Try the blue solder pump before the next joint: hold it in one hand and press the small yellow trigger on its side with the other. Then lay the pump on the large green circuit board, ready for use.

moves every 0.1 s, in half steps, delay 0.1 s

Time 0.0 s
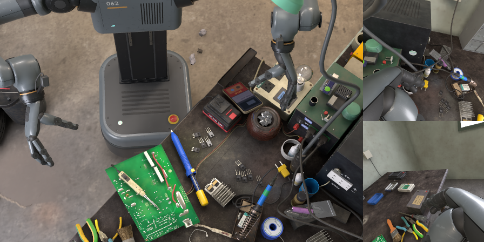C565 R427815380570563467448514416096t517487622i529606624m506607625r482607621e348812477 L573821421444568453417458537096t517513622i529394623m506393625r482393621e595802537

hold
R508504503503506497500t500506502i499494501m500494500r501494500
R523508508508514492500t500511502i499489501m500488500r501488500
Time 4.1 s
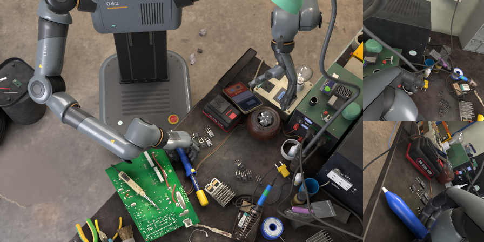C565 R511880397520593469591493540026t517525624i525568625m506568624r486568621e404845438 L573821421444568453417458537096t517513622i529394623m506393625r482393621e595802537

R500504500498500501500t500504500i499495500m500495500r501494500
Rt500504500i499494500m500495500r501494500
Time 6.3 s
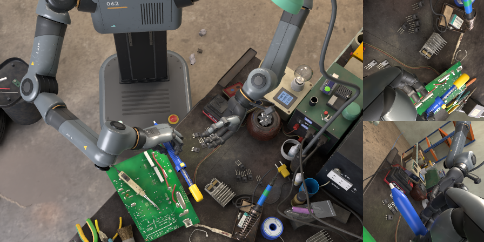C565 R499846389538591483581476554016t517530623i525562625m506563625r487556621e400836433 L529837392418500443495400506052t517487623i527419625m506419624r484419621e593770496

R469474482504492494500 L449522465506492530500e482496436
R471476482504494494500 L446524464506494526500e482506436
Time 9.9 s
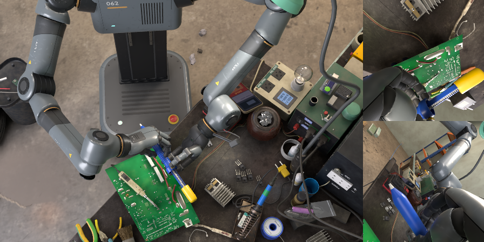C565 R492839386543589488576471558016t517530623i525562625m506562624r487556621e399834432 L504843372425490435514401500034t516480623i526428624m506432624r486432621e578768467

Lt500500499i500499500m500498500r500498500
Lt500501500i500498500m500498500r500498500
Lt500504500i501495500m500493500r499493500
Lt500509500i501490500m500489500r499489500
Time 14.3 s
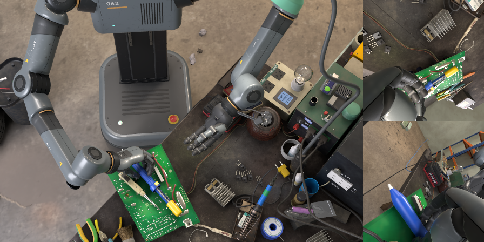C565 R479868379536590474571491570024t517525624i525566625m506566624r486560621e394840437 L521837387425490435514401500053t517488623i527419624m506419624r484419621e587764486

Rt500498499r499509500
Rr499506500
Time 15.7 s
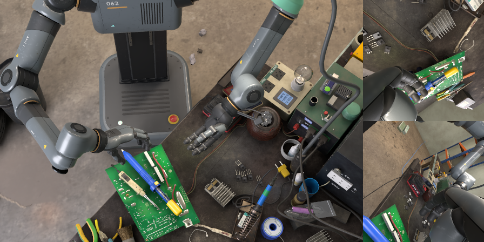C565 R472835384536590474571492570059t516509624i527585624m506584624r484585621e387828434 L521837387425490435514401500053t517488623i527419624m506419624r484419621e587764486

R496482502
hold
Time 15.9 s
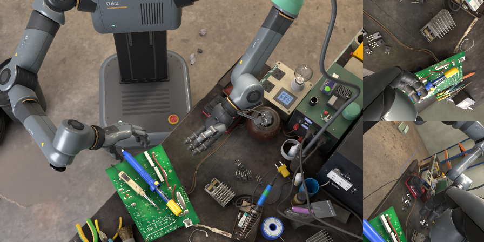C565 R472833384536590474571492570060t516509624i527585624m506585624r484585621e387827433 L521837387425490435514401500053t517488623i527419624m506419624r484419621e587764486

hold
hold
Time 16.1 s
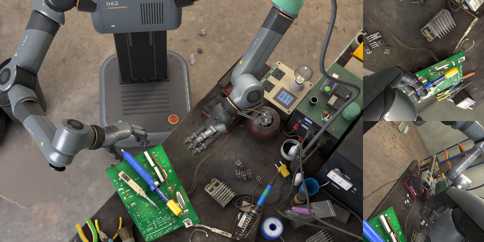C565 R472833384536590474571491570060t516509624i527585624m506585624r484585621e387827433 L521837387425490435514401500053t517488623i527419624m506419624r484419621e587764486

hold
hold
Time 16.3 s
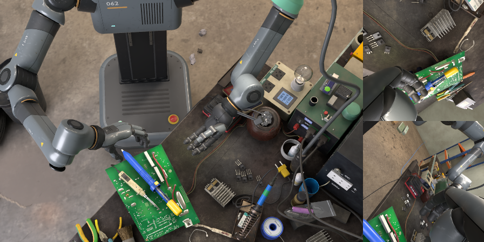C565 R472833384536590474571491570060t516509624i527585624m506585624r484585621e387827433 L521837387425490435514401500053t517488623i527419624m506419624r484419621e587764486

hold
hold
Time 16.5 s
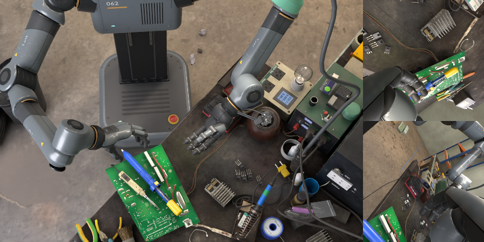C565 R472833384536590474571491570060t516509624i527585624m506585624r484585621e387827433 L521837387425490435514401500053t517488623i527419624m506419624r484419621e587764486

hold
hold
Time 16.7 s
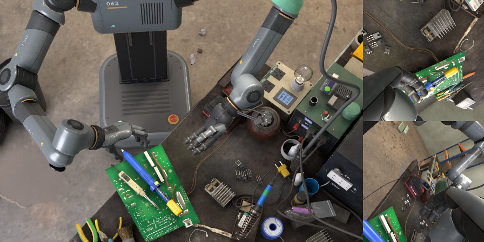C565 R472833384536590474571491570060t516509624i527585624m506585624r484585621e387827433 L521837387425490435514401500053t517488623i527419624m506419624r484419621e587764486

hold
hold
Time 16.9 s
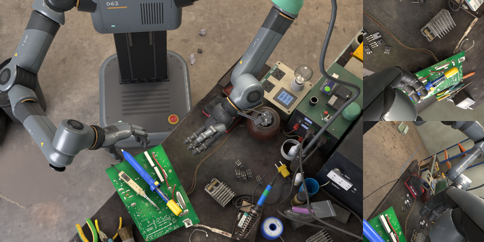C565 R472833384536590474571491570060t516509624i527585624m506585624r484585621e387827433 L521837387425490435514401500053t517488623i527419624m506419624r484419621e587764486

done
